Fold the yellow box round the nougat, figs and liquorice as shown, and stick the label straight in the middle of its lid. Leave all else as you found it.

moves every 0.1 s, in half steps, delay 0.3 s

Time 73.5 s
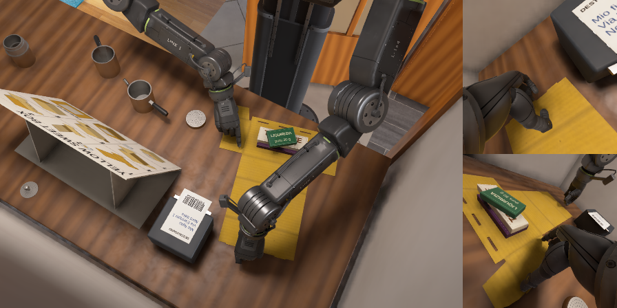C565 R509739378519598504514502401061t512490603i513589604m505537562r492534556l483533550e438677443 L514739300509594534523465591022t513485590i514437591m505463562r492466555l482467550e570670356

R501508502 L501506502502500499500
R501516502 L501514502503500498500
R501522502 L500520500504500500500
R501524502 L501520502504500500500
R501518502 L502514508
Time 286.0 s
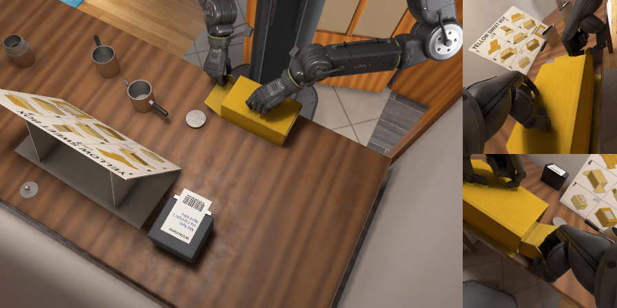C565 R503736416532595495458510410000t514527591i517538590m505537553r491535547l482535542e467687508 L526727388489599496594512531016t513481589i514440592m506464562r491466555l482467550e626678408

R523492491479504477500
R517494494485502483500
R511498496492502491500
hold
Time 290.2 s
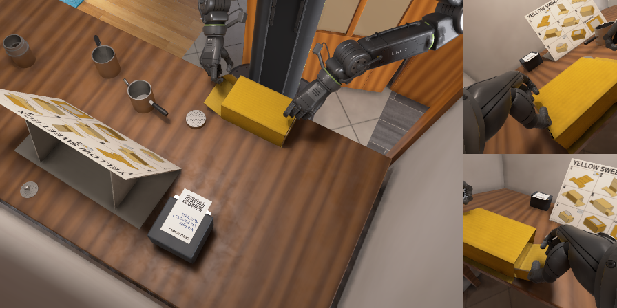C565 R500725411538588471450493413017t514519590i514559591m505537562r492534556l482533550e468684515 L547721381465594504559518579016t514481590i514440592m506464562r491466555l482467550e645672427

R468522510 L510558497508486505500
R470526513 L503544501
R473528514
R481520511498500501500
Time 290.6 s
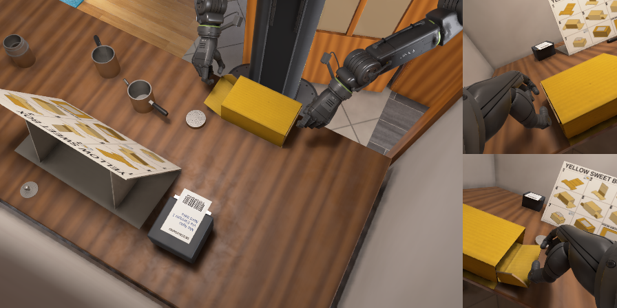C565 R493727411531590468447488416017t514519590i514559591m505537562r492534556l482533550e468684517 L553728379457590508544513589016t514481590i514440592m506464562r491466555l482467550e645673431

L498500501500500500500
hold
hold
hold
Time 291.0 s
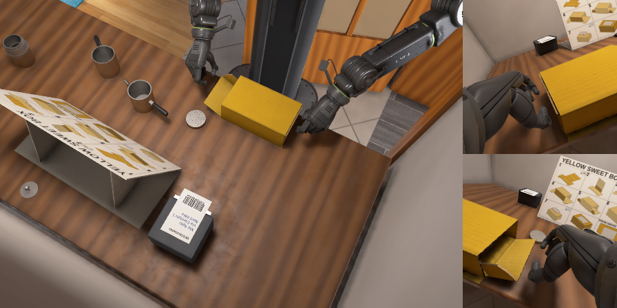C565 R489731413530590468447488416017t514519590i514559591m505537562r492534556l482533550e467682518 L553732379457590507542513590016t514481590i514440592m506464562r491466555l482467550e644675433

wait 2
L500498500
R501498502 L499498498
hold
L500500500
R500500500
hold
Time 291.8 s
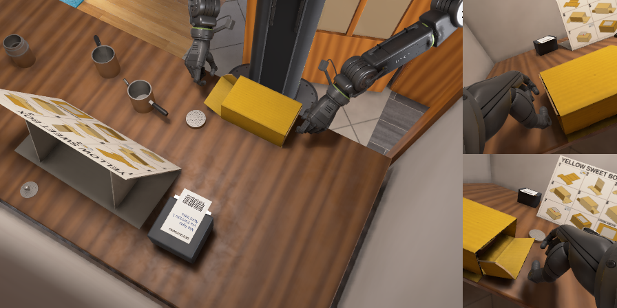C565 R489731413530590468447487416017t514519590i514559591m505537562r492534556l482533550e467682518 L553732378457590508542513590016t514481590i514440592m506464562r491466555l482467550e644675432

hold
R498522501 L491502505503500505500
R499540503 L485504509506500510500
R503544501 L486504508
R511532496
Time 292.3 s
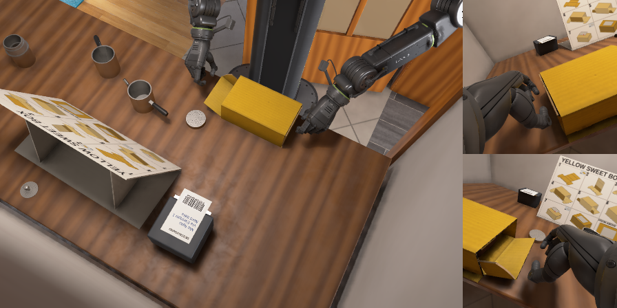C565 R489732413530590467447487416017t514519590i514559591m505537562r492534556l482533550e468682518 L552732378456589508542513590016t514481590i514440592m506464562r491466555l482467550e643675432

R522510489e512512486
R528490485e512512486
R532478483
R534472482499500498500
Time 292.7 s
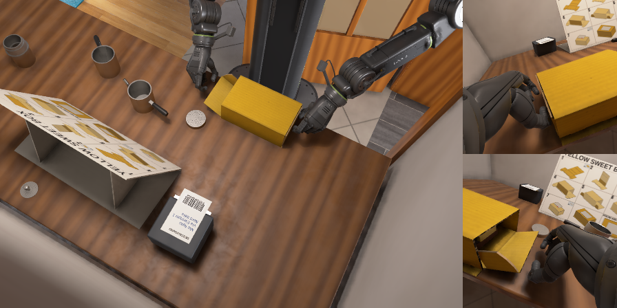C565 R491738412530590467447487416017t514519590i514559591m505537562r492534556l482533550e471684517 L550732379453588510541512590016t514481590i514440592m506464562r491466555l482467550e643675432

R537474480498500497500 Lt501500500
R537478480497500495500
R537486480496500493500t501500501i500501501
R535492481496500493500 L498500501
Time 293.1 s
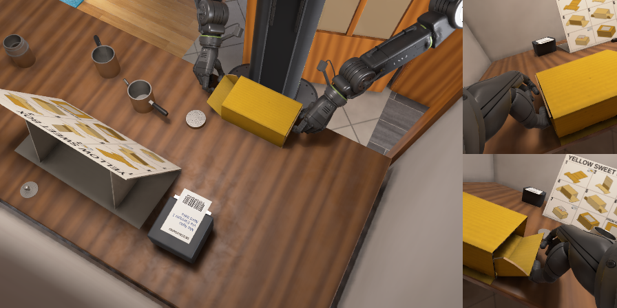C565 R497734409530589467447487416017t513519590i514559591m505537562r492534556l482533550e474686514 L550732379453588510542512590016t513481590i514440592m506464562r491466555l482467550e643675432

R530498484495500491500 L495502503502500503500
R527502486495500491500 L490502506504500507500
R523504488496500489500t502500500 L486502508505500509500t502501501
R522504489497500490500 L486502508503500510500
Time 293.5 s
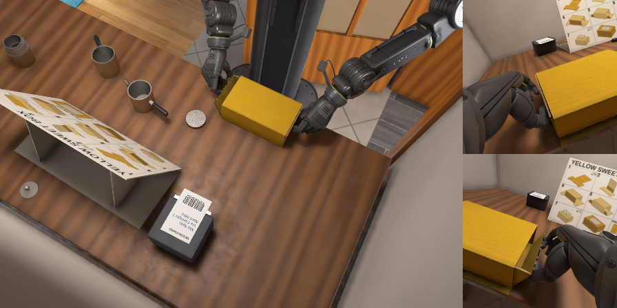C565 R503732406534587465447487416017t513519591i514560592m505537562r492534556l482533550e478689512 L550733379452587510541512590016t513480590i514440592m506464562r491466555l482467550e643675432

R515504493496500493500 L490502506502500508500
Rt503500501 Lt503502502
hold
Lt503502502
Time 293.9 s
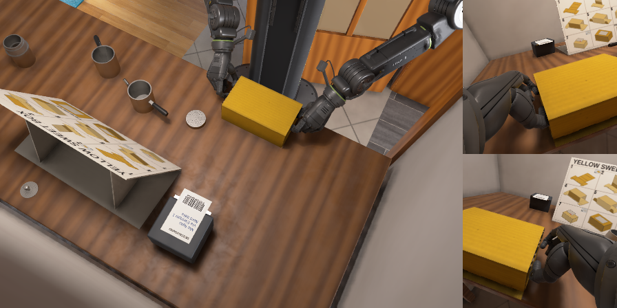C565 R506733404539585463446488417016t512520590i514560592m505537562r492534556l482533550e480689511 L549733380448584512541512590016t513480590i514440592m506464562r491466555l482467550e642676432

Rt504499502
hold
hold
Rt503498501
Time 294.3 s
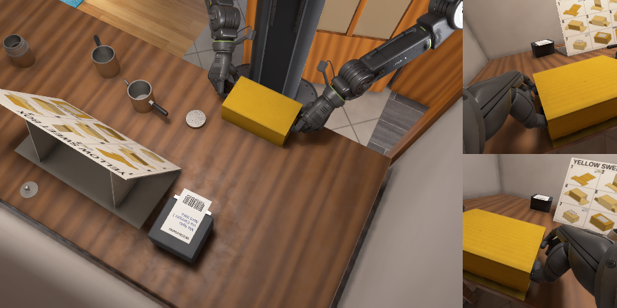C565 R507733403539584462446488417016t513520590i514560592m505537562r492534556l482533550e480689511 L548733380447584513541512590016t514480590i514440592m506464562r491466555l482467550e642676432

Rt502498501 Lt503503501
R498502501 L495502503
R489502509 L487502510
R477502516 L474500518
R466500525 L462500525
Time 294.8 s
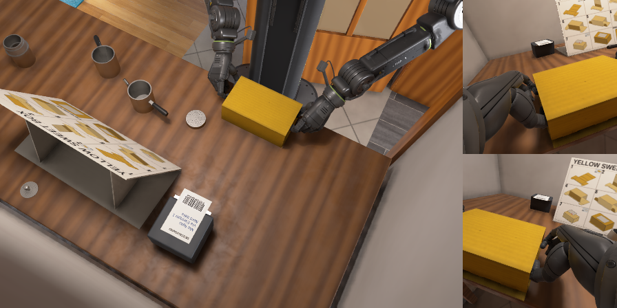C565 R507733403539584462446488417016t514519590i514560592m505537562r492534556l482533550e480689511 L548733380447584513541512590016t514481590i514440592m506464562r491466555l482467550e642676432

R457500530 L453500530t502501501
R450500533t501498501e455474527 L448500534
R444502536e449470528 L444500538
R439502539t500499501 L438500540t501500501
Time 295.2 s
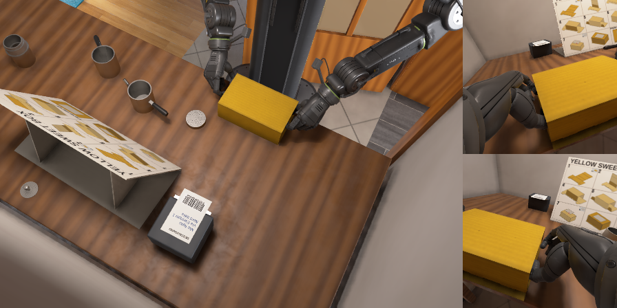C565 R502733407539584463446488417017t515519591i514560592m505537562r492534556l482533550e476687514 L543733384447584513541512590018t515482591i514440592m506464562r491466555l482467550e639679434

R438502540 L435500539
R434500537 L431500541500498500500e443534534
R431500537500498500500 L432500543500496500500
R430500535500496500500 L432500543500494500500
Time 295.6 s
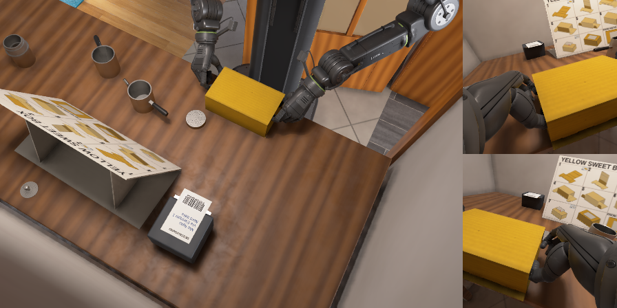C565 R492733413539584462446488417017t515519591i514560592m505537562r492534556l482533550e467682519 L533733390447584513541512590017t514482591i514440592m506464562r491466555l482467550e631685440

R431502532500494500500 L434500542500494500500
R431500529t500500499 L436500541500494500500
R435500527500496500500 L438500537t501500501
R441500526501496502500 L443500534500496500500
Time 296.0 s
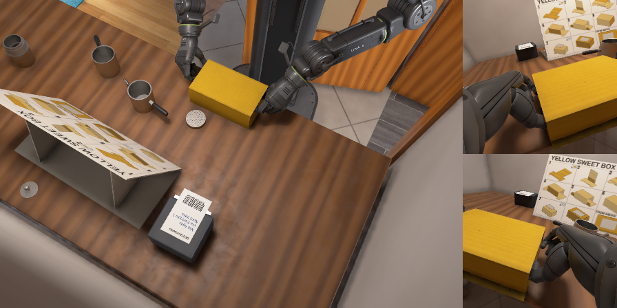C565 R480733419540584463448488416017t514518591i514560592m505537562r492534556l482533550e457674523 L522733397447584512539512591017t514481591i514440592m506464562r491466555l482467550e621691447

R447500525501496502500 L449500531500496500500
R454500521500496500500 L456500528500496500500t500501500
R461500516 L463500524500496500500
R474500511500498500500 L477500516t500500499
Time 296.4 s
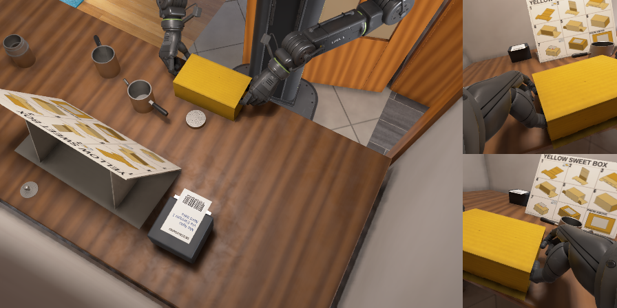C565 R469733423541584465450488414017t514519590i514560592m505537562r492534556l482533550e450666524 L512733402447584510537512592016t515481591i514440592m506464562r491466555l482467550e610694454

R485498507501500502500 L490498506
R485492507504500507500 L510492497497498495500
R477486512505500513500 L528486488493500488500
R470480516508500516500 L538482482492500484500
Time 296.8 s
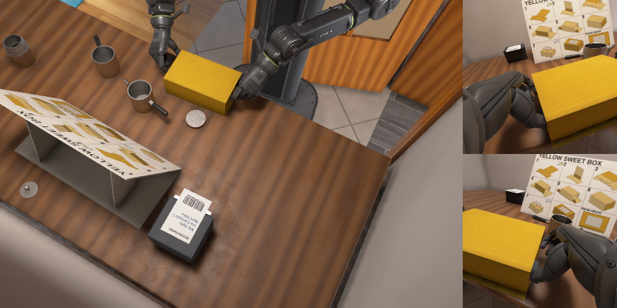C565 R464733426542584465451488413017t514519590i514560592m505537562r492534556l482533550e446662525 L507733406447584510535512593016t514481590i514440592m506464562r491466555l482467550e605694458

R466482518509500518500 L538482482492500484500t499500500e522498487
R477486512 L528486488495500487500
hold
hold
